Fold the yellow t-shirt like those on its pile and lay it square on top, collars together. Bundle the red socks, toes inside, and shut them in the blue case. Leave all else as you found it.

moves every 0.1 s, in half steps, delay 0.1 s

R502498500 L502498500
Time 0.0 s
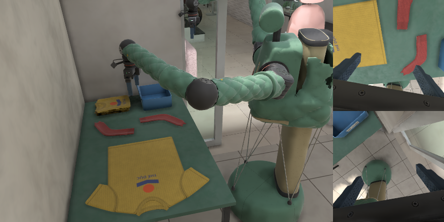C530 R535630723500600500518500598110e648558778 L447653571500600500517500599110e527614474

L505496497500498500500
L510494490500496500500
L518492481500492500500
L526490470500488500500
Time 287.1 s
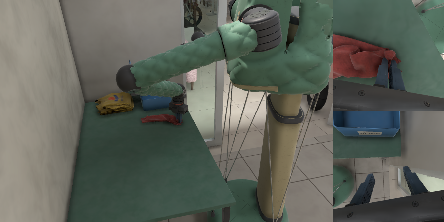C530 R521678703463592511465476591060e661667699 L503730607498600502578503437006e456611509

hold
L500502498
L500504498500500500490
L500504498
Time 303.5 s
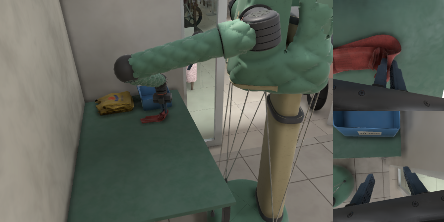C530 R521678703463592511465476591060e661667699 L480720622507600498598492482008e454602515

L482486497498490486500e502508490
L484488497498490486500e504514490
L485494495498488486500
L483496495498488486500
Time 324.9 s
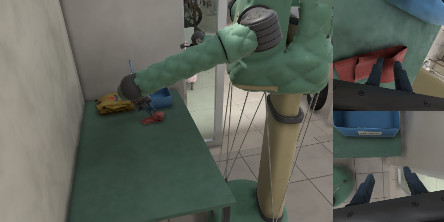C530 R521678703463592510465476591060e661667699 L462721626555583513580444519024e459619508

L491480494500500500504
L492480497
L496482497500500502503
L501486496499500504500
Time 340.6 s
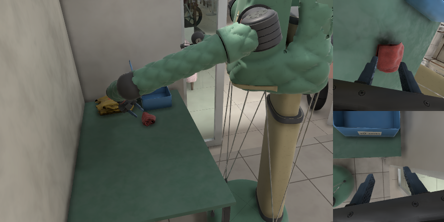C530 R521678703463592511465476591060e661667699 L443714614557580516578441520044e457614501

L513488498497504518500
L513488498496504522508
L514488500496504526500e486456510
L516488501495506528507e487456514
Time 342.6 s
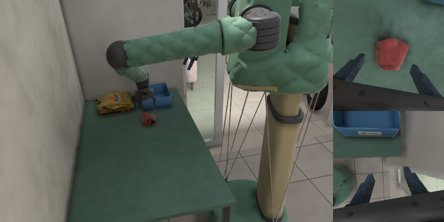C530 R521678703463592511465476591060e661667699 L453711615500600501599500513099e451586509

L507522495498498500505
L509526495500498500500
L507526495
L505524497500498500500e504520513
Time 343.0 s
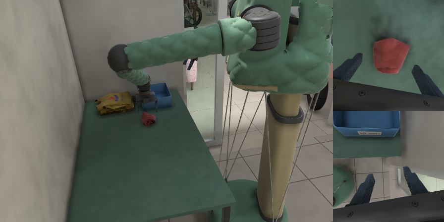C530 R521678703463592510465476591060e661667699 L455717615500600500599500514104e451590510

L503524496e503518515
L504526499
L504528499
L502528498
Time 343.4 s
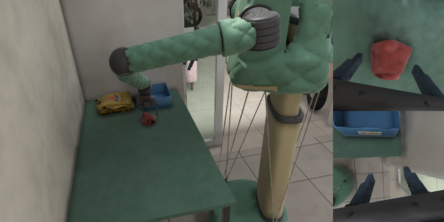C530 R521678703463592510465476591060e661667699 L455723615501600500599499515104e452594512

L501526496
L503524496
L503520496
L500512498
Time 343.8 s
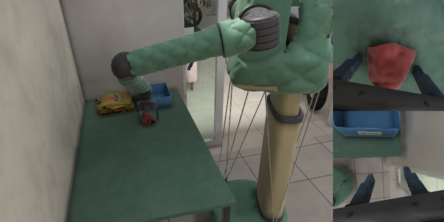C530 R521678703463592511465476591060e661667699 L455729614501600500599499515104e453599513

L500506498
L502502498
hold
hold
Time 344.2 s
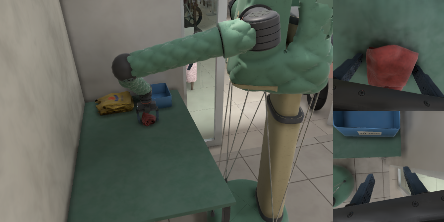C530 R521678703463592511465476591060e661667699 L455730615501600500599499515104e453600513

hold
L502498498
hold
L502500498
L502500498500500500497
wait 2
L500496498500500502497
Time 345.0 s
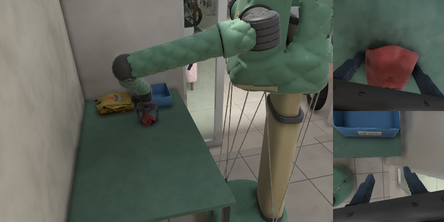C530 R521678703463592511465476591060e661667699 L455731615501600499599499515101e453600513

hold
L502496498502500500497
hold
L503498496500500500497
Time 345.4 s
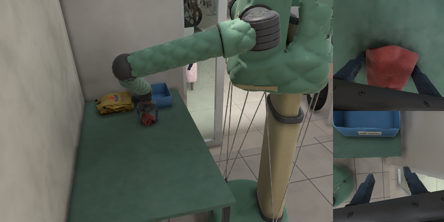C530 R521678703463592510465476591060e661667699 L455731615500600500599500515095e453600513

hold
L500498498500500500497
hold
L502498498500500500497
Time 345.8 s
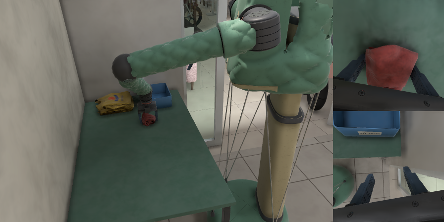C530 R521678703463592511465476591060e661667699 L455731614500600500599500515089e453600513

hold
L502496498500500500497
hold
L500498498500500500497
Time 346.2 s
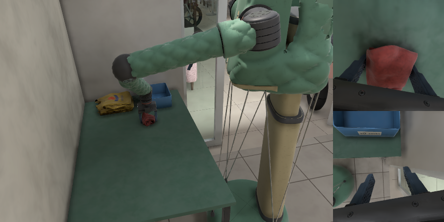C530 R521678703463592511465476591060e661667699 L455731614500600500599500515083e453600513

hold
L502500498
L502500498502500500497
hold
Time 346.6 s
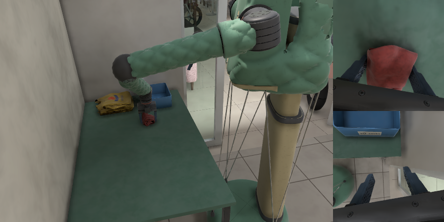C530 R521678703463592511465476591060e661667699 L455731615500600500599500515077e453601513

L502498498500500500497
hold
L502500498500500500497
hold
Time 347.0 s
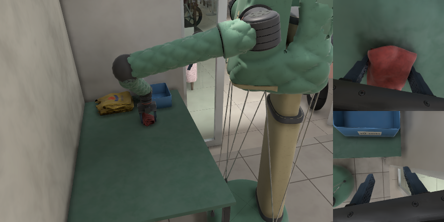C530 R521678703463592511465476591060e661667699 L455731615500600500599500515071e453601513

L502498498500500500497
hold
hold
hold
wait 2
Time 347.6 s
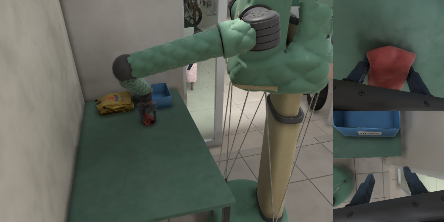C530 R521678703463592511465476591060e661667699 L455731615500600500599500515068e453601513

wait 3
L500500498
hold
L502498498
L502498498500500500497
hold
L500498498500500500497
hold
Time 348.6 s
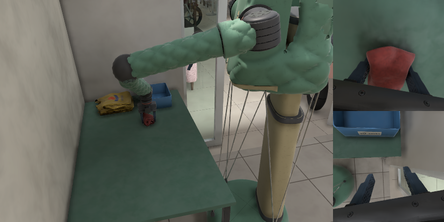C530 R521678703463592511465476591060e661667699 L455731615500600499599500515062e453601513

L500498498500500500497
hold
L502500498500500500497
hold
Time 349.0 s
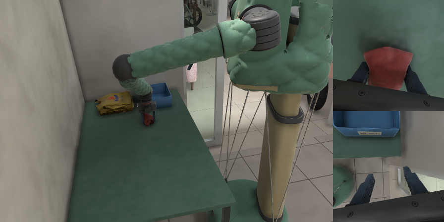C530 R521678703463592511465476591060e661667699 L455731615500600499599500515056e453601513

L503498496
hold
L502498498500500500497
L502498498500500500496
L502498498502500500497
